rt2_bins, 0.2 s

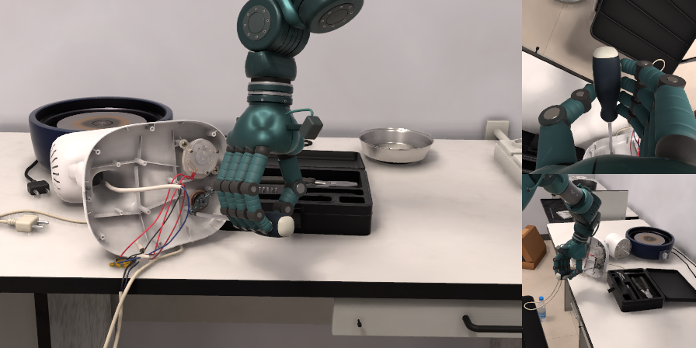R 425 391 105, -31 4 -95, -52 83 20, 24, tips 0 -23 145, 35 19 146, 12 20 146, -12 18 146, -35 16 146. Camera -571 403 510, 94 -1 -33, 0 -100 2

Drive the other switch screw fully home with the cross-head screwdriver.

0 127 129 129 106 114 134 236 128 128 128 128 128 128 128 128 128 128 128 128 128 128 128
